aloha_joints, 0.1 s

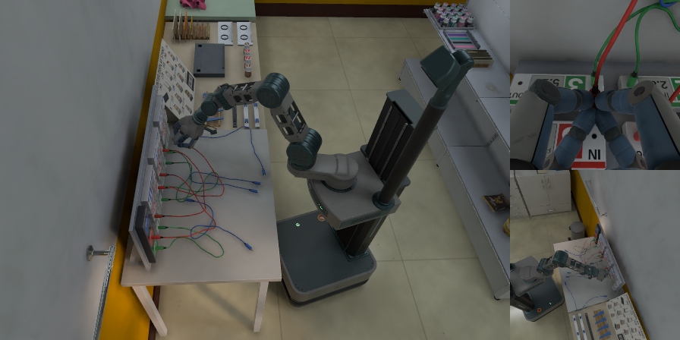R joints 26 19 27 102 -18 18 -65, 653 -370 943, 56 -15 -81, 73 54 41, 6, tips 0 -15 155, 14 0 154, 0 10 152, -9 0 152. Torso joints 579. Base. Camera 752 764 2189, -23 -57 -79, -94 33 4
[0.447, 0.329, 0.473, 1.784, -0.307, 0.312, -1.128, 0.04, 0.000, -0.015, 0.155, 0.014, 0.000, 0.154, 0.000, 0.010, 0.152, -0.009, 0.000, 0.152, 0.579, 0.000, 0.000, 0.000]

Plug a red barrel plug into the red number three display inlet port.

[0.447, 0.327, 0.476, 1.777, -0.306, 0.317, -1.125, 0.00, 0.000, -0.007, 0.150, -0.001, 0.000, 0.146, 0.000, 0.001, 0.147, 0.000, 0.000, 0.146, 0.579, 0.000, 0.000, 0.000]
